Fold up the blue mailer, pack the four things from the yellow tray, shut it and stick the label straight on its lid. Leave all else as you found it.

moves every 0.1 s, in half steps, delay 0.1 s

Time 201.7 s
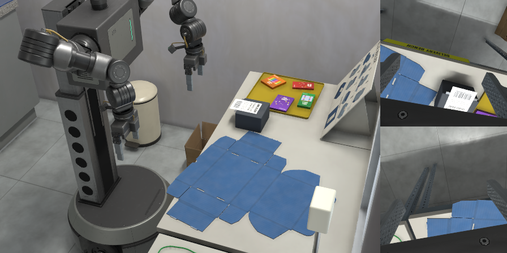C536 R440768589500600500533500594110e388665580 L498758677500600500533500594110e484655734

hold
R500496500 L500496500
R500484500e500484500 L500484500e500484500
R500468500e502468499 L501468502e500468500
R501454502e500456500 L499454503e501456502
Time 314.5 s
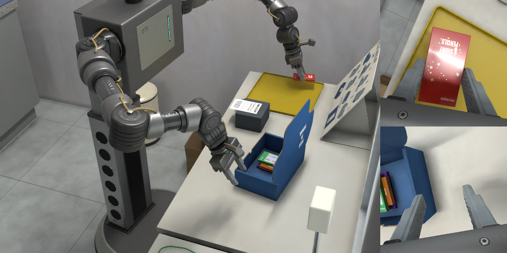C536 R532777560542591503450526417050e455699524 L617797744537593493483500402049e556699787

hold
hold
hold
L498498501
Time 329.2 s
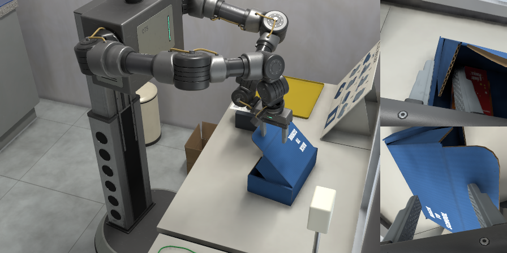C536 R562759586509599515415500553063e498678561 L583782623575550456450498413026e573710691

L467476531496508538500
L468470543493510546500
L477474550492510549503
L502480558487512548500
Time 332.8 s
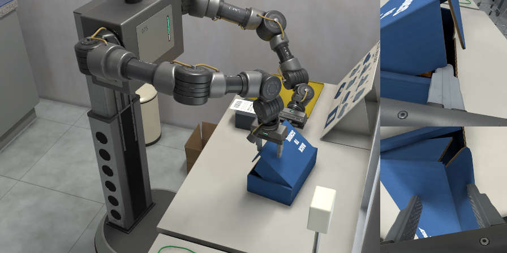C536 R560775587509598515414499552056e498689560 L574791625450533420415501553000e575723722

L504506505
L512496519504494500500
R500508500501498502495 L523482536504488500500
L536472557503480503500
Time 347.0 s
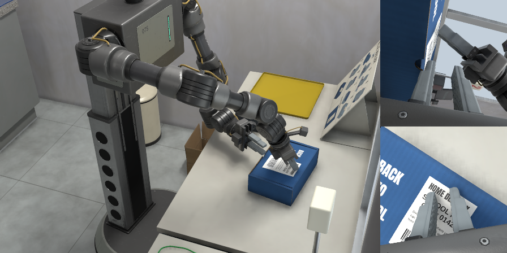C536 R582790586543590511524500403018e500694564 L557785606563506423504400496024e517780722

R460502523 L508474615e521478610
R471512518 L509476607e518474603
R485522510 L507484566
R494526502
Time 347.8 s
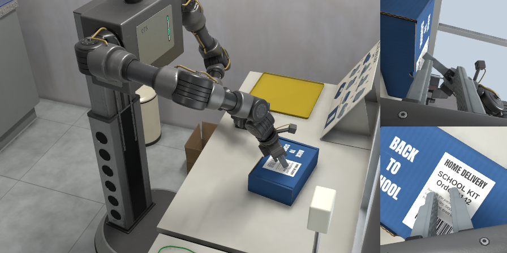C536 R574791591543589511524500403018e498694560 L559779632563505423503400496030e521775747

R479478511
R460486523 L498498501
R458500524
R470512516
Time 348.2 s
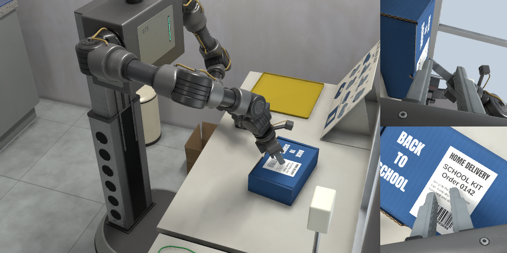C536 R569788593543590511524500403018e497690557 L559780631563505423503400496030e521775747

R485524510
R497526503
R500518500
R497506499
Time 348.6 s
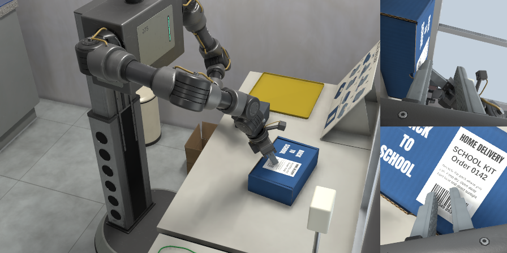C536 R566792595543590511524500403018e496692557 L559780632563505423503400496030e521775747

R498472496
R495436489501500502507
R484426466
R468442442500500500514
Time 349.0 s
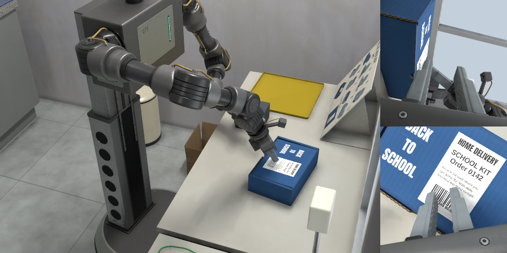C536 R566786594543590511524500403018e495688555 L559780631563505423503400496030e521775747

R460460421
R458468411500500500508e443466443
R457474410e436470444
R461474419e431492442
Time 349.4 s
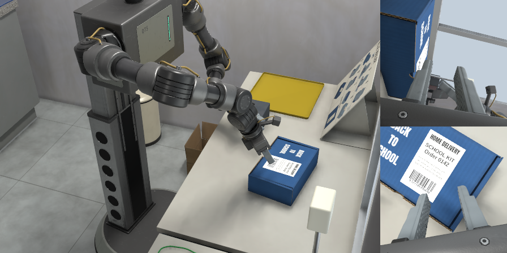C536 R558776580543590511524500403040e484680544 L559779632563505423503400496030e521775747

R473484450e454510460
R488494481
hold
hold
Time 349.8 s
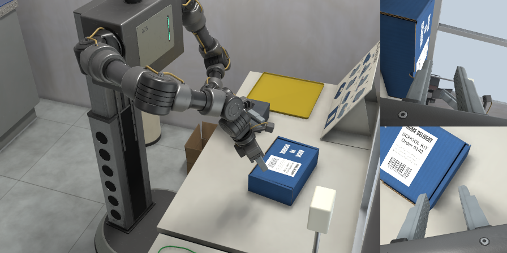C536 R551772568543590511524500403040e474679536 L559779631563505423503400496030e521775747

hold
hold
R500498500
R500498500 L498500501
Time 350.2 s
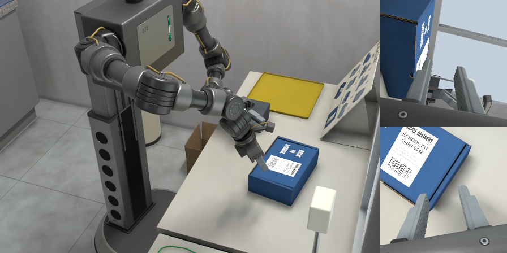C536 R552772569543590511524500403040e474679536 L559780632563505423503400496030e521775747

L498500501
hold
hold
hold
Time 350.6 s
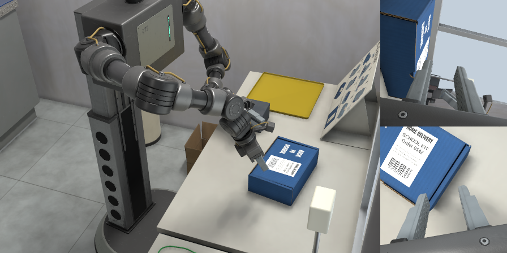C536 R552772569543590511524500403040e474679536 L559780632563505423503400496030e521775747

hold
hold
hold
hold
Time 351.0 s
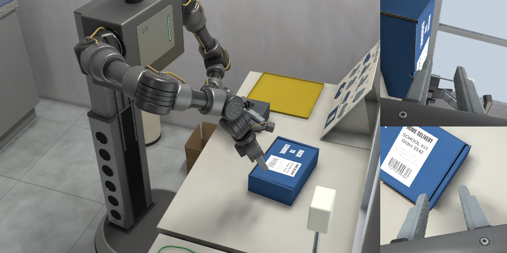C536 R552772569543590511524500403040e474679536 L559780632563505423503400496030e521775747

hold
hold
hold
hold
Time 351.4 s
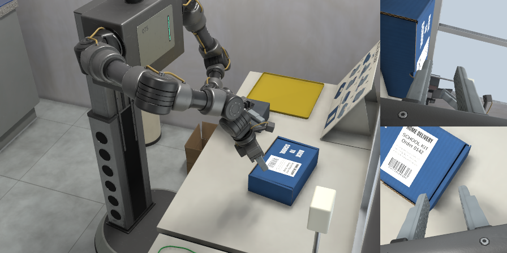C536 R552772569543590511524500403040e474679536 L559780632563505423503400496030e521775747

done
